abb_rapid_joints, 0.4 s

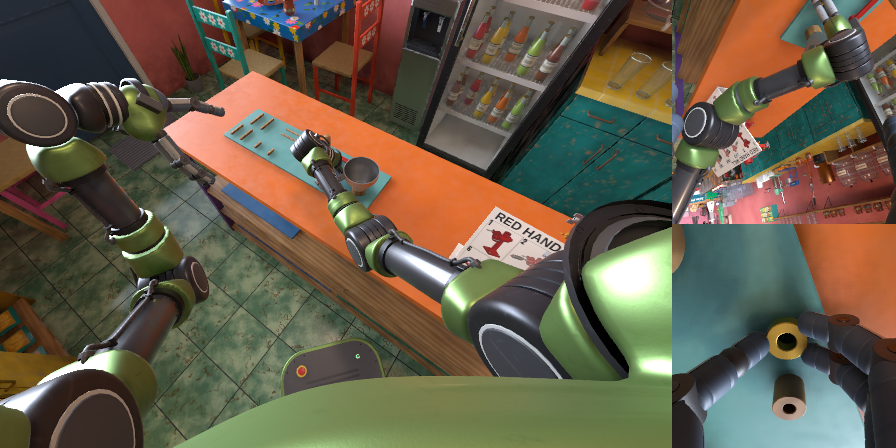R joints -15 37 59 -41 -89 -101, 688 -135 29, -1 -3 -100, -40 92 -2, 19, tips 0 -18 146, 12 17 147, -12 18 147. L joints 11 36 128 52 -104 -157, 539 134 416, 6 -63 -78, 91 -28 29, 126, tips 0 75 145, 12 -74 147, -12 -74 146. Torso joints 653. Base. Camera 100 -14 782, 49 -12 -87, -23 -97 0
T_ROB_R: MoveAbsJ [-15.1,36.7,58.8,-40.9,-89.3,-100.6], vmax, fine, tool0;
T_ROB_R: g_MoveTo 18.8;
T_ROB_R: Set_thumb [0.0,-18.2,145.6];
T_ROB_R: Set_index [11.5,17.2,146.8];
T_ROB_R: Set_middle [-11.5,18.2,146.6];
T_ROB_L: MoveAbsJ [10.8,35.9,127.5,52.4,-104.3,-157.1], vmax, fine, tool0;
T_ROB_L: g_MoveTo 126.1;
T_ROB_L: Set_thumb [0.0,75.2,145.2];
T_ROB_L: Set_index [11.5,-74.2,146.6];
T_ROB_L: Set_middle [-11.5,-74.0,146.3];
Set_torso [653.1];
Set_base [0.0,0.0,0.0];

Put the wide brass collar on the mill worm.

T_ROB_R: MoveAbsJ [-14.9,37.3,60.7,-41.0,-91.0,-102.3], vmax, fine, tool0;
T_ROB_R: g_MoveTo 1.8;
T_ROB_R: Set_thumb [0.0,-4.6,139.8];
T_ROB_R: Set_index [11.5,5.9,142.5];
T_ROB_R: Set_middle [-11.5,7.5,143.1];
T_ROB_L: Set_index [11.5,-73.6,146.6];
T_ROB_L: Set_middle [-11.5,-73.9,146.3];
